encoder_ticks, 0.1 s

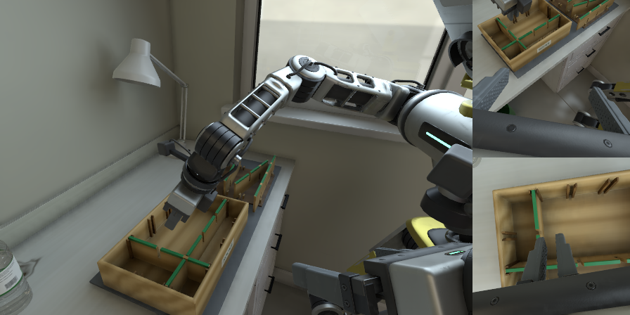R joints 104 -6 -116 60 -92 67 80, 589 38 136, 45 -10 -89, -19 -98 1, 14. L joints 8 60 27 136 -74 88 -23, 329 228 267, 38 -66 -65, -91 -39 -14, 110. Torso joints 358. Camera 449 420 492, 4 -88 -47, -100 -7 4
3227,1979,724,2735,1003,2815,2957,14,2144,2728,2357,3597,1209,3049,1788,110,358

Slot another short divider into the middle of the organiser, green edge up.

3259,2116,733,2922,978,2779,2906,14,2147,2730,2357,3597,1211,3049,1790,110,357
